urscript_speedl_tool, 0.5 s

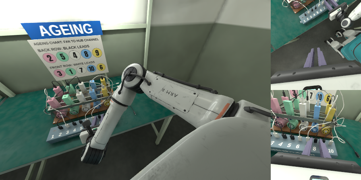R -223 502 300, -29 48 83, 94 0 33, 28. L -384 224 -13, 0 100 0, 100 0 -4, 14. Base. Head -31 42. Camera 565, 0 67 74, 100 0 0

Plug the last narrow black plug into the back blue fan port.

speedl(in_tool([0.010, -0.001, -0.050, -0.01, -0.01, 0.00]), a=5) # right
rq_move(200) # right
speedl(in_tool([0.000, 0.000, 0.000, 0.00, 0.00, 0.00]), a=5) # left
rq_move(226) # left
set_base([0.000, 0.000, 0.000])
set_head([0.00, 0.00])
